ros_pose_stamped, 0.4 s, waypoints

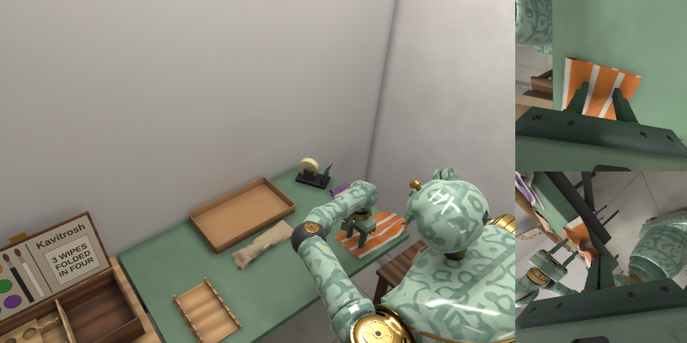R 443 -326 10, 0 87 -49, -43 -44 -79, 2. L 485 -120 14, -1 -1 -100, 100 1 -1, 44. Base. Camera -110 647 1087, 65 -42 -64, -57 -82 -4
right_pose: {position: {x: 0.4426, y: -0.3264, z: 0.0101}, orientation: {x: -0.842, y: 0.189, z: 0.111, w: 0.493}}
right_gripper: {position: 0.0018}
left_pose: {position: {x: 0.4850, y: -0.1201, z: 0.0145}, orientation: {x: 0.703, y: 0.712, z: -0.005, w: 0.001}}
left_gripper: {position: 0.0438}
base: {forward: 0.0000, left: 0.0000, turn_left: 0.000}

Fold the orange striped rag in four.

right_pose: {position: {x: 0.4526, y: -0.3268, z: 0.0101}, orientation: {x: -0.861, y: 0.065, z: 0.038, w: 0.504}}
right_gripper: {position: 0.0000}
left_pose: {position: {x: 0.4851, y: -0.1201, z: 0.0139}, orientation: {x: 0.702, y: 0.712, z: -0.005, w: 0.001}}
left_gripper: {position: 0.0539}
base: {forward: -0.0001, left: -0.0001, turn_left: 0.000}
